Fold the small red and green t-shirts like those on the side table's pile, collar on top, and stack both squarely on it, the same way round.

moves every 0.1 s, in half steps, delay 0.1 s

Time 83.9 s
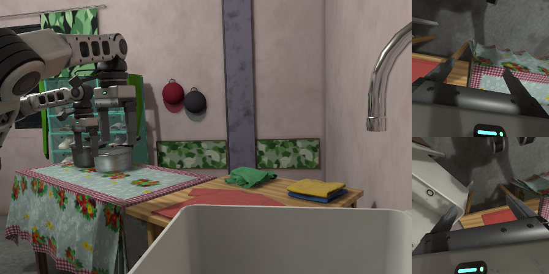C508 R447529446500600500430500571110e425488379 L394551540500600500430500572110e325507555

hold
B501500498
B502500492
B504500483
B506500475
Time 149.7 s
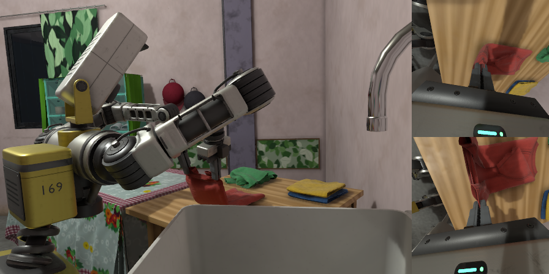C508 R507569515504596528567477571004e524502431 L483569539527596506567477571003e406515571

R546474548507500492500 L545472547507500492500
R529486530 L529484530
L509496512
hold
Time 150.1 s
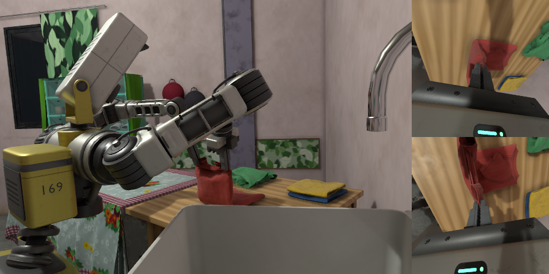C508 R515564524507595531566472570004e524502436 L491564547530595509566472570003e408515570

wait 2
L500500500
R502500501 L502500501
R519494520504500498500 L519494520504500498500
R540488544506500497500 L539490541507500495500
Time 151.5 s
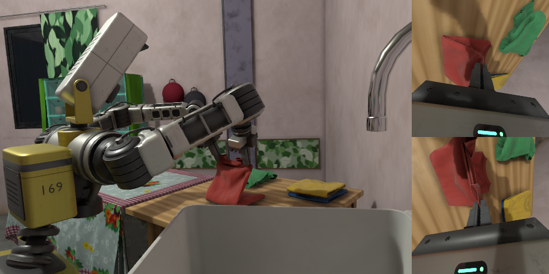C508 R536566546516590541563459566004e522509451 L512566569538590519562459567003e419519567

R535534536508500493500 L534534538507500492500
R532536532507500495500 L529536533506500494500
R528538528506500494500 L525538528506500494500
R523540525506500494500 L523540525506500494500
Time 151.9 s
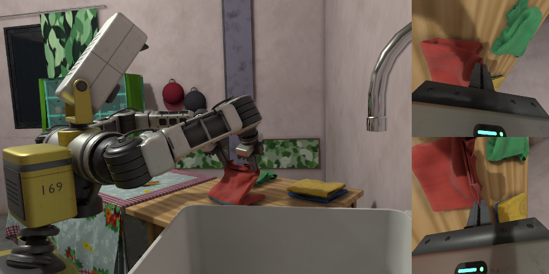C508 R544574554519587545561453564004e522516458 L520574577542588523561454565003e424524565

R520542521506500494500 L519542523506500494500e510516494
R515542518506500494500 L516542516506500494500e512514495
R513540514506500494500 L514540512506500494500e508522498
R510538510505500496500 L508538509505500496500
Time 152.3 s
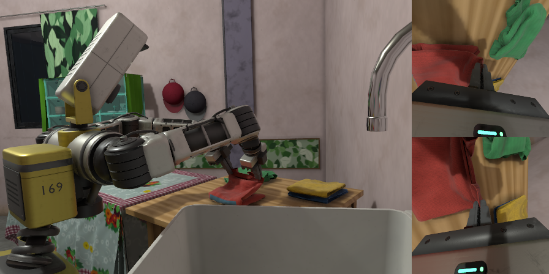C508 R547583558523585548558448563004e521523462 L524583581546585526559449563003e426529564

R508536507505500496500 L507536508505500496500
R504534505505500496500 L505534507505498496500
R502532504504500498500 L502534504504498498500
R501530503504500498500 L502530501504500498500
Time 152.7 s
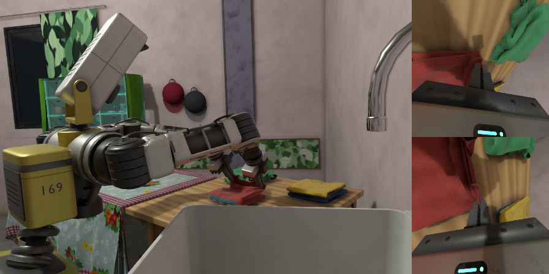C508 R549591560525582551557445561004e521527463 L525591583548583529557445562003e427534563

R500520500 L502518501
hold
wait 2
R502500501 L500500500
hold
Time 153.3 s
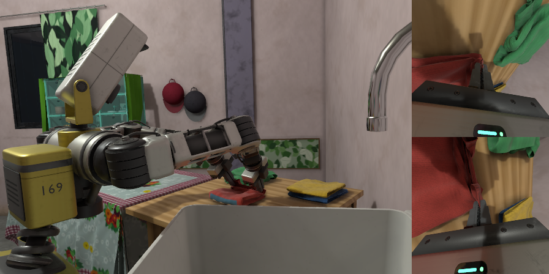C508 R549594560526582552557444560004e521529463 L525594583549582530557444561003e427536563

hold
hold
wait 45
R500500500500500500510 L500500500500500500510
R500498500500500500504 L500500500500500500505
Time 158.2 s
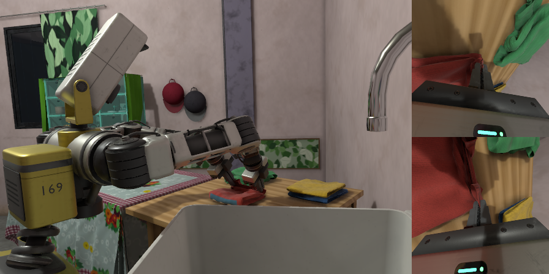C508 R549594560526582552557444560004e521529463 L525594583549582530557444561003e427536563

R500498500500500500497 L500498500500500500508
R502498501
L502498501
hold
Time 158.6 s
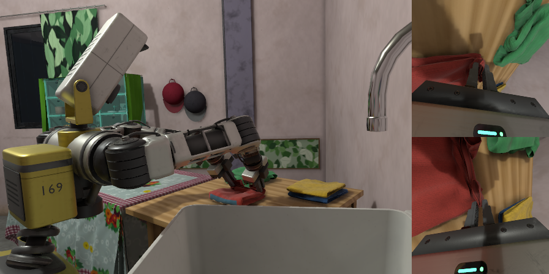C508 R549594560526582552557444560011e521529463 L525594583549582530557444561011e427536563

R499502502500500500506 L500502500500500500506
L500502500
R502500504 L502500504501500498500
R506500506501500498500 L506500506
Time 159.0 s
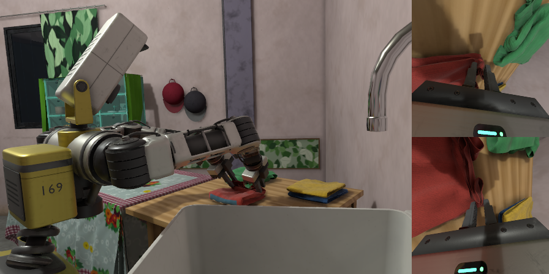C508 R549594560526582552557444560017e521530464 L525594583549582530557444561017e428536563

R510500510502500497500 L510500510504500498500
R515502513 L514500515
R516502516504500498500 L515502518504500498500
R515502518 L516502516502502497500
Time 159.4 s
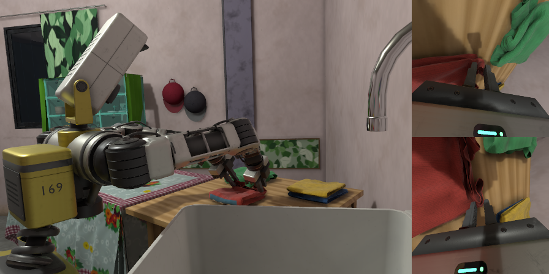C508 R551594562527581553556443560017e520531466 L527594585550581532556442560017e429537562

R513500517504502498500 L514502515502502497500
R511500513 L513502514504500498500
R509496508502500497503 L508496509504500498503
R506488506505500496500 L507486504505500496500
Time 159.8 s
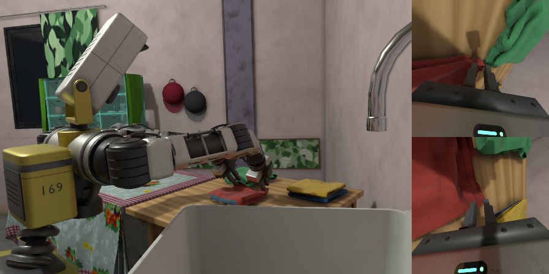C508 R554594566528579554555440558017e518534469 L530595589552579533555440558017e432539560

R504474505505500496503 L504472505505500496500
R503462502505500496500 L502462504505500496500
R503456502505500496500 L501458503505500496505
R502458501505500496500e502468492 L500460500505500496500e492472507
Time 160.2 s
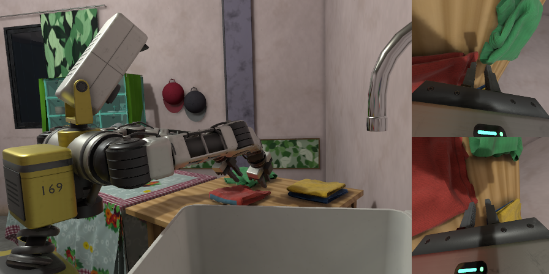C508 R555589567531576557553437556023e518532468 L532589590554576535553436556020e431537561

R500464500501498498504 L500464500
R499468495495494501500 L498470499497498505500
R497472489490492506500 L496476495492498509505
R498472483488492505500 L493478489492500509500
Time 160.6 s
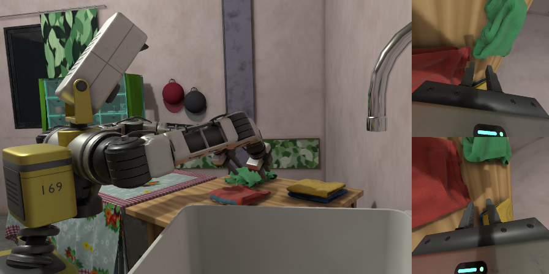C508 R555581566531576557551436557027e519527467 L531581590554576536553436556025e430532561

R498474476488492505504 L487478486492500509500
R496474470490492506500 L485478482492498509500
R494476462490490506500 L482480478492498509505
R491476456488490505500 L477480475492498509500
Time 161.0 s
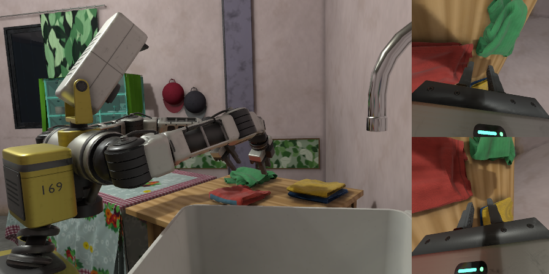C508 R555575561524582553550443565031e520524464 L529577587548581532557443560030e431529560

R492476449488492505504 L475482472491500511500
R493478445487492506500 L473484471491500511500
R492480438487492506500 L471484467492498509505
R490480434490492506500 L466486462494498510500e484474507
